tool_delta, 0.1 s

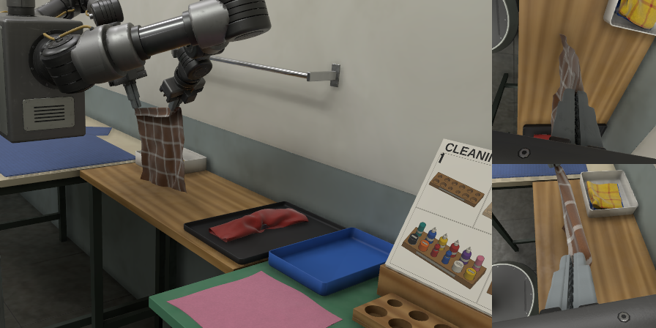R -187 291 1596, -31 68 66, 76 -23 60, 2. L -326 326 1769, 31 95 -1, 76 -24 60, 2. Base. Camera 598, 1 27 96, 100 -5 0

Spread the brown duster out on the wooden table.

R484483494500499499498 L485485501500501500498 B500500500
